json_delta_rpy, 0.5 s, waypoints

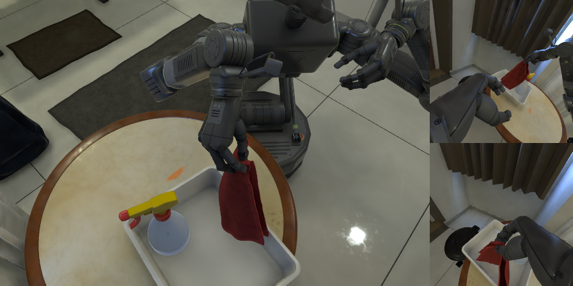R 694 -218 1028, 30 38 -88, 79 -61 0, 0, tips 14 37 125, 23 51 124, 6 52 123, -10 43 56, -22 42 51. L 433 61 1019, 2 -85 -53, -100 1 -5, 45, tips 15 -17 124, 24 -77 125, 6 -77 125, -10 -40 66, -21 -39 60. Camera 1023 -284 1581, -57 3 -82, 4 100 0

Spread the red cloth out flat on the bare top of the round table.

{"right": {"position": {"x": -78.7, "y": -51.1, "z": 78.5}, "rotation": {"roll": 4.5, "pitch": -7.6, "yaw": 5.3}, "thumb": {"thumb_x": 1.3, "thumb_y": 9.7, "thumb_z": -2.9}, "index": {"index_x": -0.6, "index_y": -3.1, "index_z": -1.3}, "middle": {"middle_x": -0.2, "middle_y": -1.2, "middle_z": -0.3}, "ring": {"ring_x": -0.1, "ring_y": 0.3, "ring_z": -0.2}, "little": {"little_x": 0.4, "little_y": 0.0, "little_z": 0.0}}, "left": {"position": {"x": 18.3, "y": -36.6, "z": -15.7}, "rotation": {"roll": 0.5, "pitch": 0.5, "yaw": -2.2}, "thumb": {"thumb_x": 0.1, "thumb_y": 0.7, "thumb_z": 0.3}, "index": {"index_x": 0.0, "index_y": 0.5, "index_z": 0.2}, "middle": {"middle_x": 0.0, "middle_y": -0.2, "middle_z": 0.1}, "ring": {"ring_x": -0.1, "ring_y": -0.3, "ring_z": 0.5}, "little": {"little_x": 0.1, "little_y": 0.0, "little_z": 0.5}}}
